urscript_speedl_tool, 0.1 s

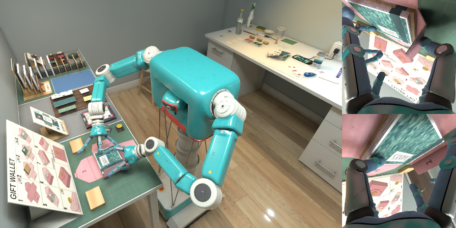R -345 825 664, 11 67 -73, 37 -71 -60, 68, tips 0 -41 123, 96 0 109, 0 41 124, -94 0 111. L -252 805 599, -86 51 4, 49 84 -23, 91, tips 0 53 123, 90 0 114, 0 -52 123, -92 0 112. Base. Camera 881, 0 66 75, 100 0 0

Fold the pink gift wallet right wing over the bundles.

speedl(in_tool([0.000, 0.000, 0.000, 0.00, 0.00, 0.00]), a=5) # right
rq_move(96) # right
set_thumb([0.000, 0.000, 0.000]) # right
set_index([0.000, 0.000, 0.000]) # right
set_middle([0.000, 0.000, 0.000]) # right
set_ring([0.000, 0.000, 0.000]) # right
speedl(in_tool([0.055, -0.042, 0.002, 0.23, 0.33, 0.56]), a=5) # left
rq_move(73) # left
set_thumb([0.000, 0.000, 0.000]) # left
set_index([0.000, 0.000, 0.000]) # left
set_middle([0.000, 0.000, 0.000]) # left
set_ring([0.000, 0.000, 0.000]) # left
set_base([0.000, 0.000, 0.00])
